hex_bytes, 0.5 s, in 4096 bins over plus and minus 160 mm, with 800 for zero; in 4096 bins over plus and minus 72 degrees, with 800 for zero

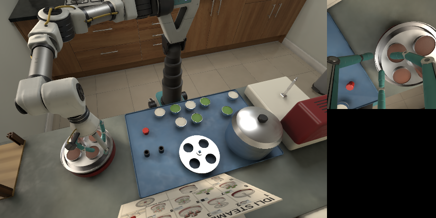R -246 611 295, 0 100 0, -77 0 64, 43, tips 0 -28 200, 25 14 199, -24 14 200. Base. Camera 734, -1 79 62, 100 1 0

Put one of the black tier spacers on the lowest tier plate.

41343B943800800800D5C8008AB7EE7767A87E48B879A7EE800800800
